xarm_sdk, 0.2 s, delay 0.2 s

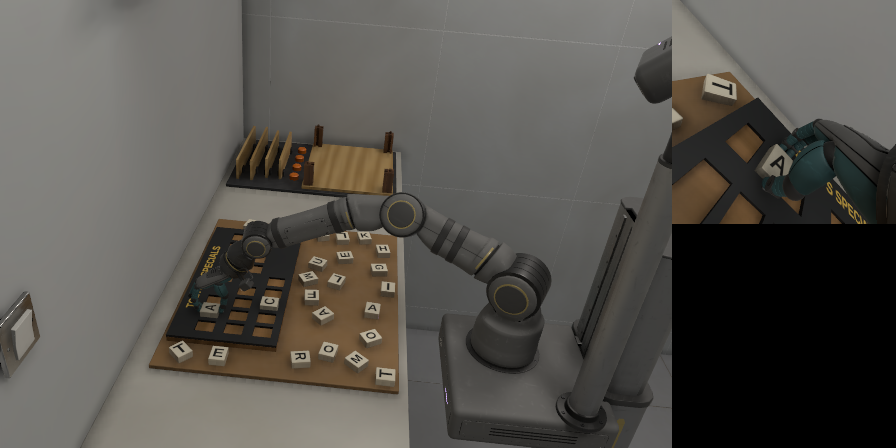R 696 -85 42, 0 0 -100, 100 1 0, 34, tips 13 16 104, 18 62 105, 4 63 105. Base. Camera 384 980 939, 3 -86 -52, -99 -8 6
arm.set_servo_cartesian([695.5, -85.4, 42.0, 179.8, 0.0, 90.4])
arm.set_gripper_position(360)
arm.move_thumb(13.2, 15.9, 104.4)
arm.move_index(17.6, 62.4, 105.3)
arm.move_middle(3.7, 62.7, 105.1)
base.move(0.0, 0.0, 0.0)

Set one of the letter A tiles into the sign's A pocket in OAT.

arm.set_servo_cartesian([695.7, -85.2, 41.7, 180.0, 0.0, 90.4])
arm.set_gripper_position(406)
arm.move_thumb(13.3, 12.9, 104.5)
arm.move_index(17.9, 65.3, 105.2)
arm.move_middle(3.7, 65.5, 105.1)
base.move(0.0, 0.1, 0.0)
